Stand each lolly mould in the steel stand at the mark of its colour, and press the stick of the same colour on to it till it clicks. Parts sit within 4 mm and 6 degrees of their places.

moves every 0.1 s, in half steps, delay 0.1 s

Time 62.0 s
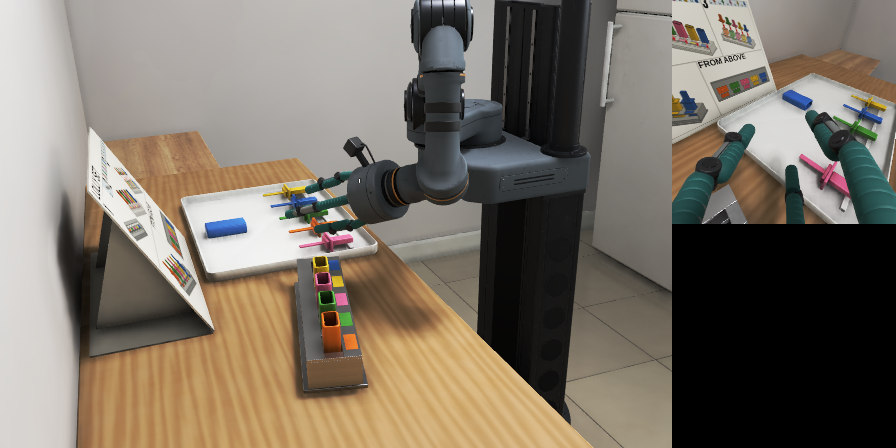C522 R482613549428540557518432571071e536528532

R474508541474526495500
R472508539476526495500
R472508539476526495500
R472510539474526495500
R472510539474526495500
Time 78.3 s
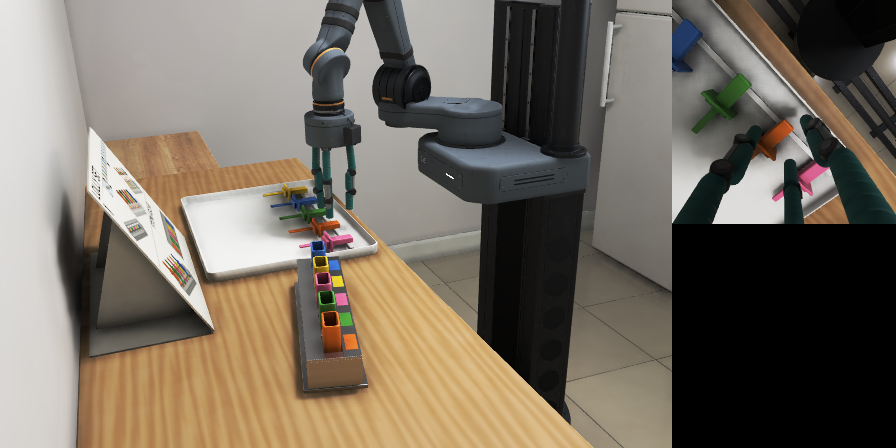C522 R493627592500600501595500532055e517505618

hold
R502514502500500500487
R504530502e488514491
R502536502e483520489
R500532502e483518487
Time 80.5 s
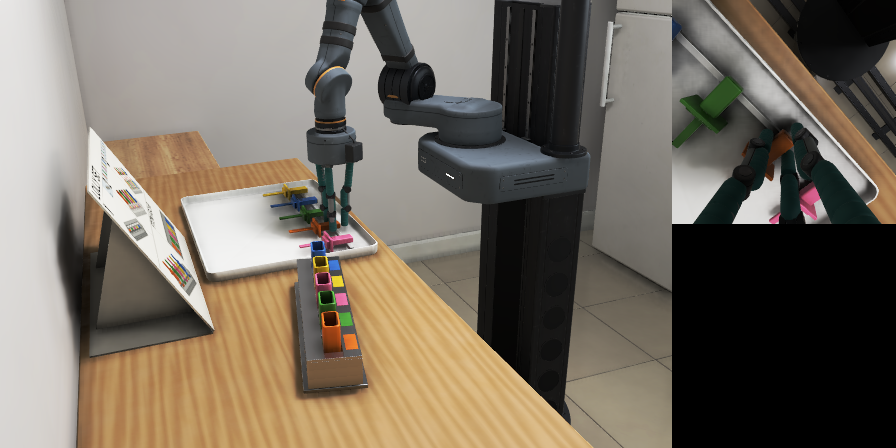C522 R494635592500600502594500534026e514510614

R499460486522478505500
R499456478526474505500
R500454466528474507500
R502456456528474507500
R502460448528474507500
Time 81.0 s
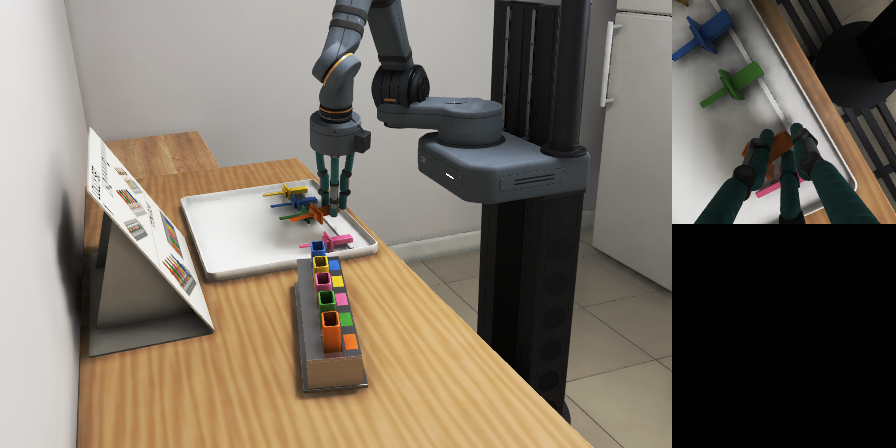C522 R494623585492597523584494554025e518508604

R501462446528472507500
R503466442528472507500
R503468442528472507500
R501470440528472507500
R501474440526472507500
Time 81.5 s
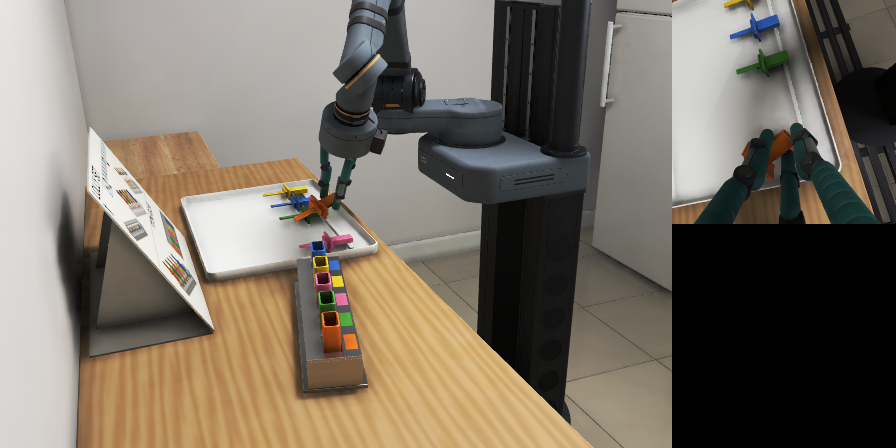C522 R494613569478587543568482571025e521511582

R503474438528472507500
R503474438528472507500
R503478436528472507500
R501478436526472507500
R501478436526472507500
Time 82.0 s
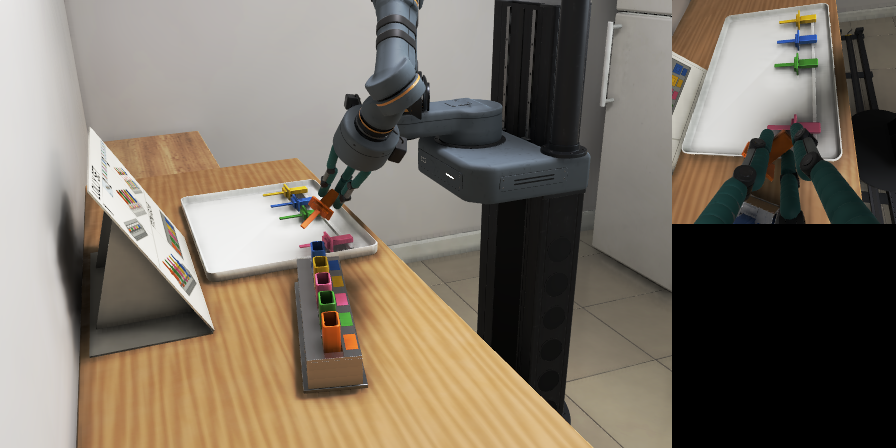C522 R495606552461573556550466580025e527518559

R501480436528472507500
R501480434528472509500
R503480434528472509500
R503482434528472507500
R501482432526470507500
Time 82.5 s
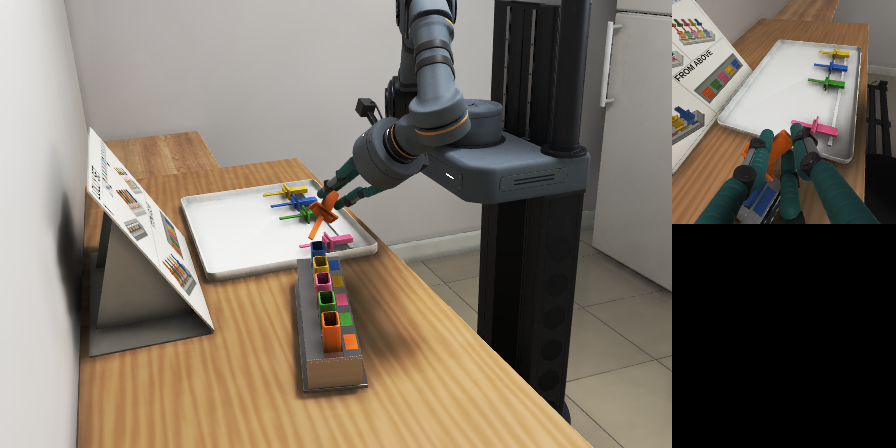C522 R496601534442555560532447579025e537527539

R501482432526470507500
R501484432528472507500
R501484432528472507500
R501484432526470507500
R503486432526470507500
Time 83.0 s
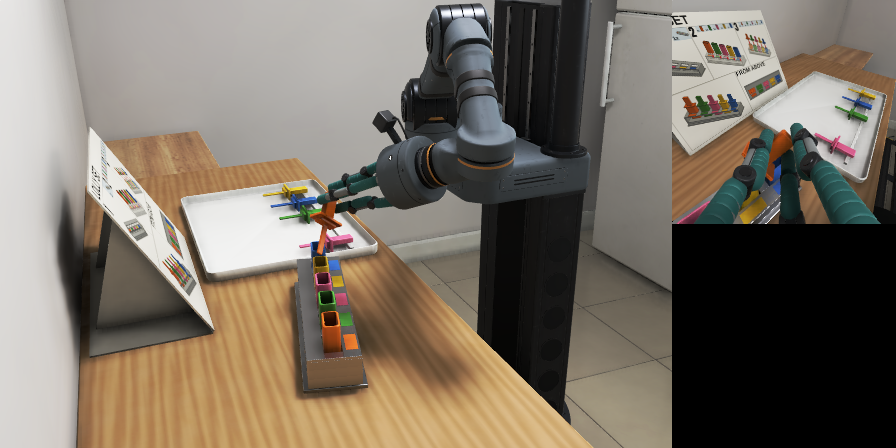C522 R496596516425537554515429569025e548535525

R501486430526472507500
R501486430526472507500
R501488430526472507500
R503488430526470507500
R503488430526470507500
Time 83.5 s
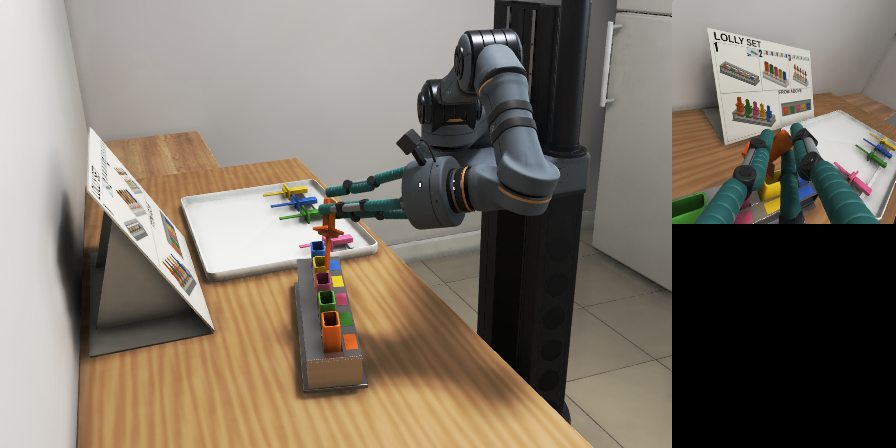C522 R496592496410520540504414551025e558544516

R501490430526472507500
R501492430526472507500
R501492428526472505500
R501492428526470505500
R501496428526470505500
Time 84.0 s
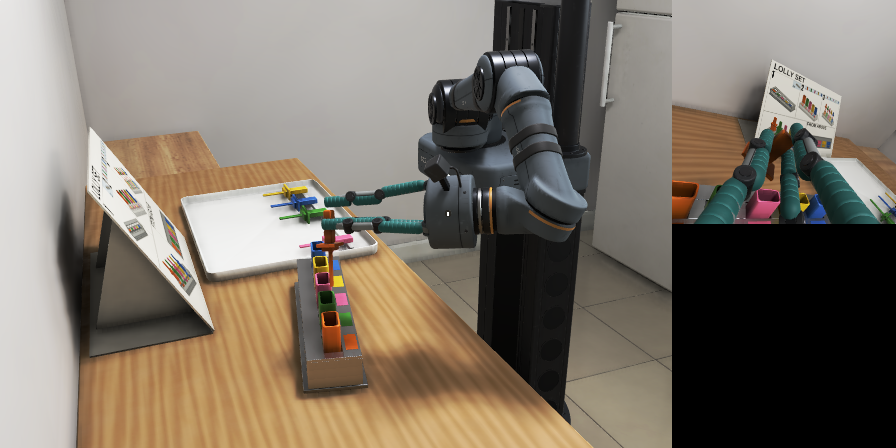C522 R497590477402507519498404528025e564551512

R501498430526472507500e506518498
R499502436526472507500e498518500
R497504444526472505500
R494508462520476503500
R497510476516482503500
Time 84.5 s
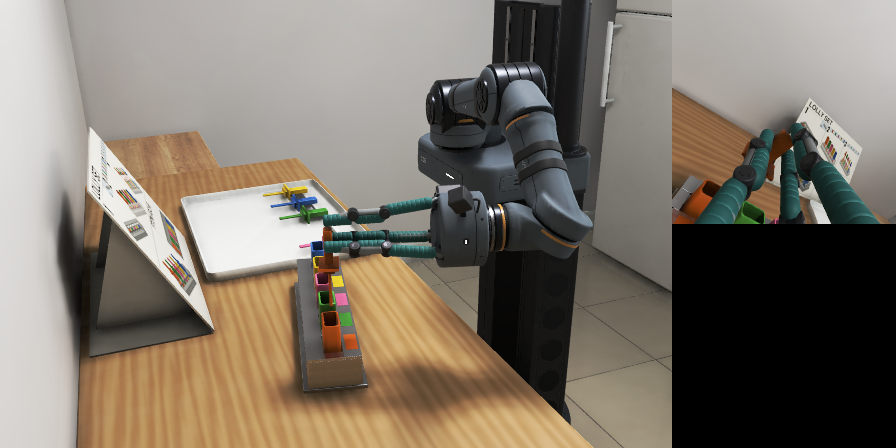C522 R496591461400500494500400504025e564554511

R497508488
hold
hold
hold
R500510502502498498500
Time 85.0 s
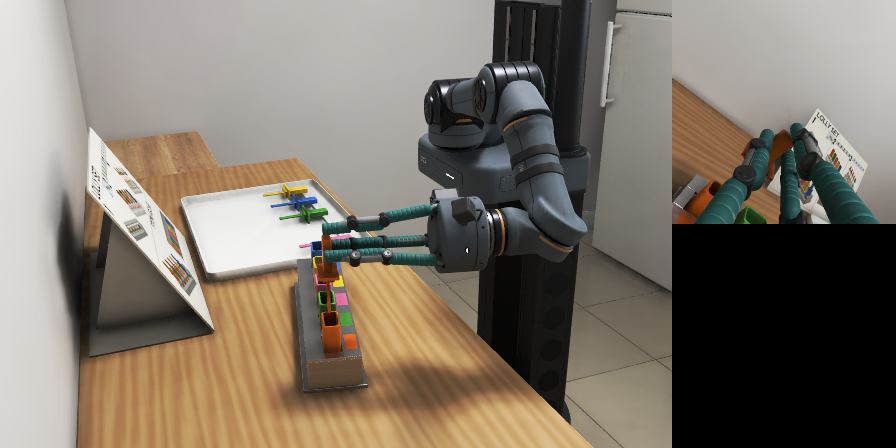C522 R496592459400500491500400500025e563554512

R500520502504498496500
R500530500
R500540500502500498500
R500542500
R500538500
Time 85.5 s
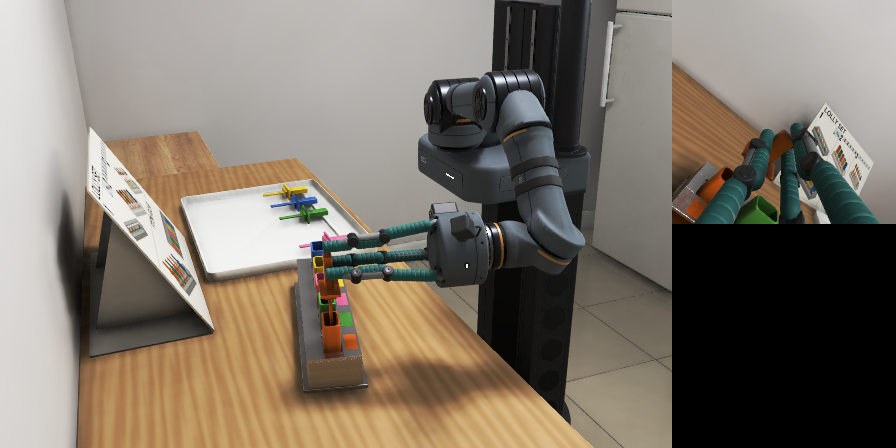C522 R496600460401502490498400498025e564559510

R500532500
R502528500
R502528500
R500526500
R500522500
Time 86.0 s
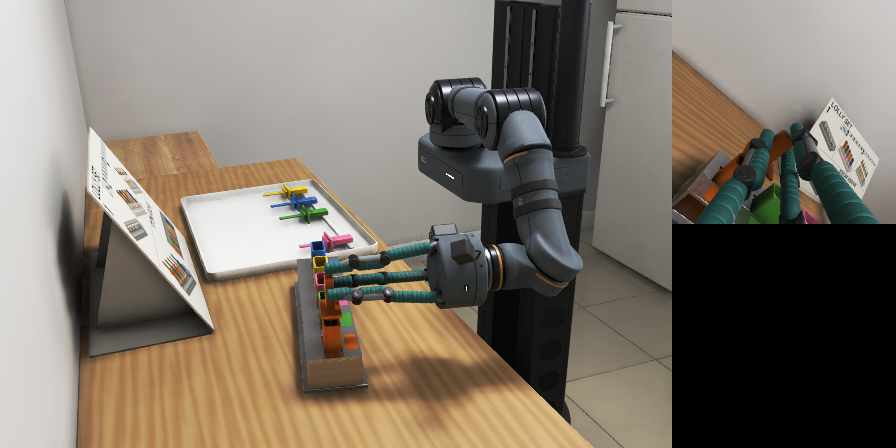C522 R496607460401501490499400498025e564565509

R500518500
R500516500
R500514500
R500510500
hold
